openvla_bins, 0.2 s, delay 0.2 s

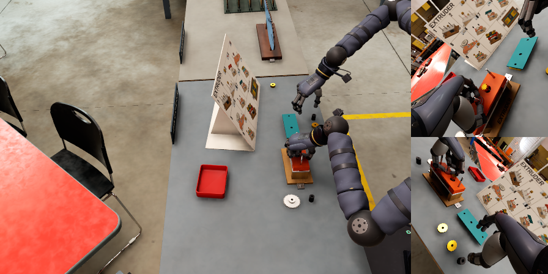R 401 -117 1510, 7 71 70, -94 29 -19, 60, tips 15 9 125, 24 84 126, 7 84 125, -10 40 62, -22 40 55. L 327 68 1348, 7 71 70, 86 31 -40, 7, tips 16 -31 106, 19 -62 107, 6 -44 71, -10 -40 63, -21 -40 57. Base. Camera 1923, -7 -71 -70

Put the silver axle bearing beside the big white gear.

116 126 119 128 128 128 169 128 128 128 128 128 128 128 128 128 128 128 128 128 128 129 128 126 126 128 128 128 0 128 128 128 128 128 128 128 128 126 128 128 127 128 129 127 128 128 128
